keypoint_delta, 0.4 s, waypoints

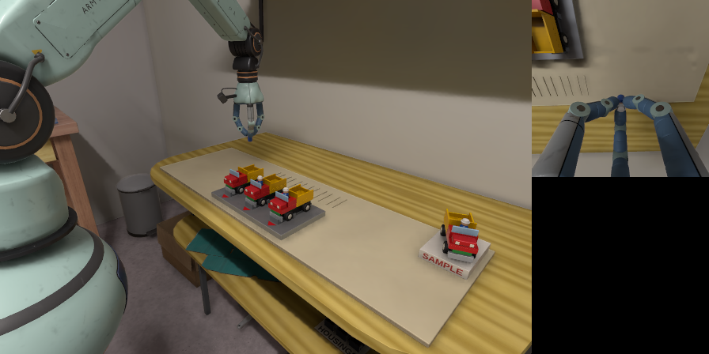R -54 254 909, 0 100 1, -17 -1 99, 8, tips 0 -11 146, 11 6 146, -10 6 146. Base. Camera 384, -1 41 91, 100 2 0

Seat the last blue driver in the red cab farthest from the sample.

R485492356498499505500499490t500505497i493496496m507496496 B500500500
